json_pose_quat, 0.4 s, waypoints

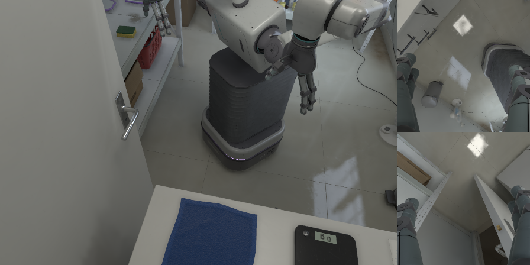R 565 32 1153, 0 0 -100, 0 100 0, 126, tips 0 -75 146, 12 74 147, -12 74 147. L 422 542 1155, 0 0 -100, 0 -100 0, 126, tips 0 75 145, 12 -74 147, -12 -74 147. Camera 933 885 1691, -33 -52 -79, -84 54 0
{"right": {"position": [0.565, 0.032, 1.153], "rotation": [0.001, 0.000, -1.000, 0.001], "gripper": 0.126, "thumb": [0.000, -0.075, 0.146], "index": [0.012, 0.074, 0.147], "middle": [-0.012, 0.074, 0.147]}, "left": {"position": [0.422, 0.542, 1.155], "rotation": [0.001, 1.000, 0.000, 0.000], "gripper": 0.126, "thumb": [0.000, 0.075, 0.145], "index": [0.012, -0.074, 0.147], "middle": [-0.012, -0.074, 0.147]}}

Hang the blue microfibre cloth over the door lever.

{"left": {"position": [0.434, 0.544, 1.147], "gripper": 0.113, "thumb": [0.000, 0.063, 0.145], "index": [0.012, -0.062, 0.147], "middle": [-0.012, -0.062, 0.147]}}
